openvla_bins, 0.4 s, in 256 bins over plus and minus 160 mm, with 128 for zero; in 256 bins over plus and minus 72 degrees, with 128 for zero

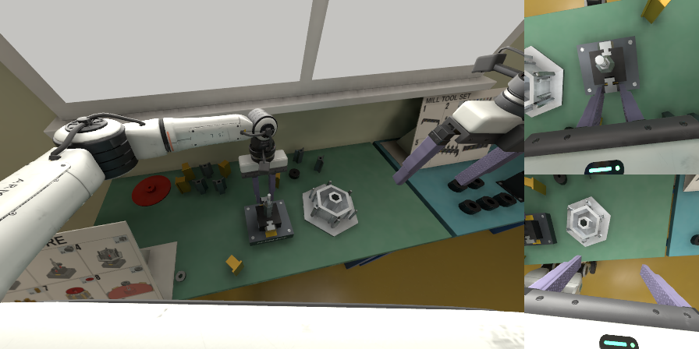R 369 7 379, 0 61 79, 100 1 -1, 128. L 8 76 583, 4 75 66, -98 16 -12, 34. Base. Head 1 52. Camera 601, 0 -62 -79

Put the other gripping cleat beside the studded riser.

128 128 128 128 128 128 255 128 133 134 128 128 128 0 128 128 128 128 128
